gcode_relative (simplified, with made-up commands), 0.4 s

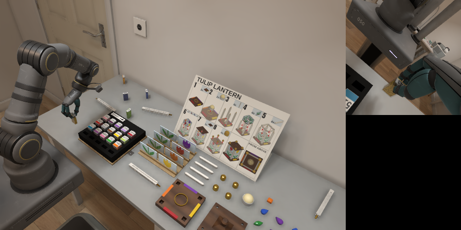R 318 153 927, -12 1 -99, -99 4 12, 8, tips 13 29 105, 17 49 106, 3 50 105. Base. Camera -56 -651 1627, 61 45 -65, 62 -78 5

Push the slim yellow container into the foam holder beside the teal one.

G91 G1 X3.9 Y-23.4 Z-18.6 A-0.1 B-0.1 C1.5 S0.0
